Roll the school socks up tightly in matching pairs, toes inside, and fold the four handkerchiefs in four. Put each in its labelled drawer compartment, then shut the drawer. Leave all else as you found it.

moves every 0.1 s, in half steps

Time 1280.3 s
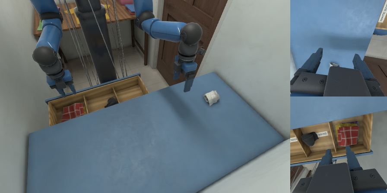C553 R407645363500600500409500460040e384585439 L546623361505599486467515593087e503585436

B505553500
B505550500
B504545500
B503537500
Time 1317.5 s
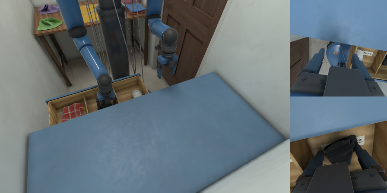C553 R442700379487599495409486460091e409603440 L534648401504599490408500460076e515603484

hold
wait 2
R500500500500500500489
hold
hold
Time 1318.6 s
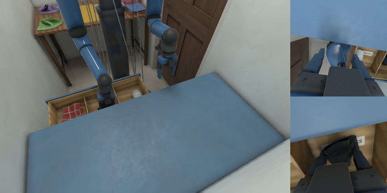C553 R442700379487599495409486460070e410603440 L534648401504599490408500460076e515603484

hold
hold
R500498500500500500490
hold
R499500502
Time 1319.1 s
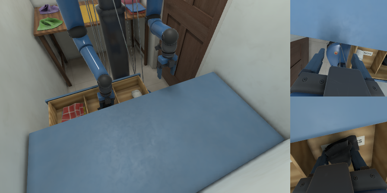C553 R442700379487599495409486460060e410603440 L534648401504599490408500460076e515603484

hold
R500500500500500500490
R500500500500500500490
R500500500500500500503
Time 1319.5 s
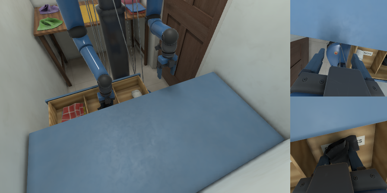C553 R442700379487599495409486460050e409603440 L534648401504599490408500460076e515603484

hold
R500500500500500500490
R500500500500500500490
R500500500500500500490
hold
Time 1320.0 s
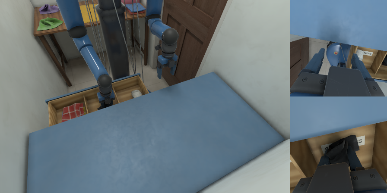C553 R442700379487599495409486460046e409603440 L534648401504599490408500460076e515603484

hold
R500500500500500500503
R500500500500500500496
hold
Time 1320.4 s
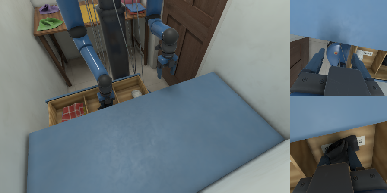C553 R442700379487599495409486460046e410603440 L534648401504599490408500460076e515603484

hold
hold
hold
hold
R500498500500500500494
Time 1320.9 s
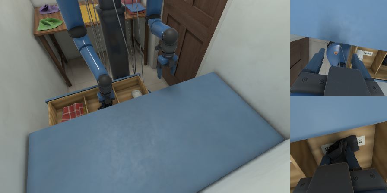C553 R442700379487599495409486460039e410603440 L534648401504599490408500460076e515603484

hold
hold
hold
R500500500500500500495
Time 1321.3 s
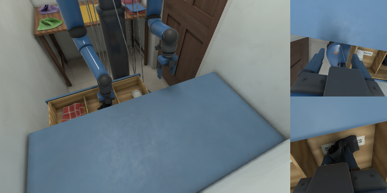C553 R442700379487599495409486460033e409603440 L534648401504599490408500460076e515603484

hold
hold
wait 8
R497500501501500498500
R498500499502500495497
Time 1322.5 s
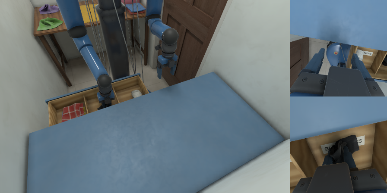C553 R441700379488599495409487460029e409603440 L534648401504599490408500460076e515603484

R498500499504500491496
R498498499506500487505
R498498499507500485500
R498498499505500485510
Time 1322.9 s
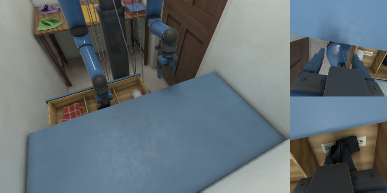C553 R441700379498600500409499460024e411603442 L534648401504599490408500460076e515603484

R496500498505500485500
R496500498507500484500
R498500499507500484500
R499500497507500484490
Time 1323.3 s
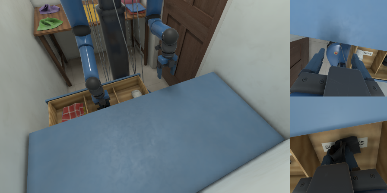C553 R440700379511599505409512460034e414603444 L534648401504599490408500460076e515603484

R499500497507500484500
R498498499507500485500
R497498501507500485500
R496500498507500484500
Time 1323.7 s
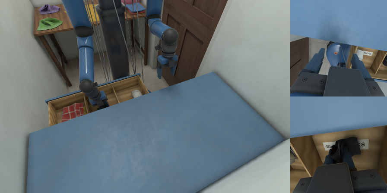C553 R440699379523597510412526461025e418603442 L534648401504599490408500460076e515603484

R496500498507500484500
R498498499507500485500
R498498499508500488500
R498500499506500487500
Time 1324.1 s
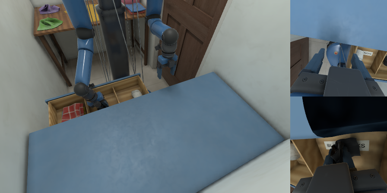C553 R440699378534593515415537463025e420604439 L534648401504599490408500460076e515603484

R498500499505500489500
R497500501503500493500
R500498500
hold
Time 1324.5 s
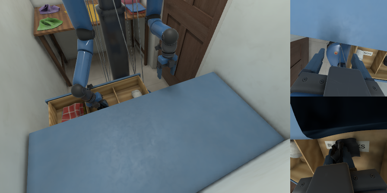C553 R439699378539591517417542463024e421604437 L534648401504599490408500460076e515603484

R500500500
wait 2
R498500499500500500503
R496500498500500500506
R496498498
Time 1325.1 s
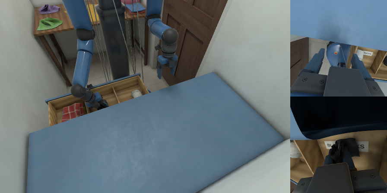C553 R439699378539591517417542463024e421604436 L534648401504599490408500460076e515603484

R495498498500500500511
R495498498
R495498498502500501505
R493498497
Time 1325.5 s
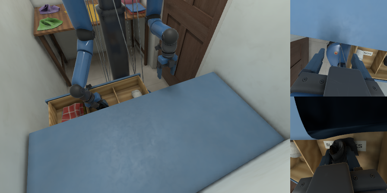C553 R438699378538591517417542464041e421604436 L534648401504599490408500460076e515603484

R494496495500498500505
R493496497
R493498497499500502505
R493498497498502504500
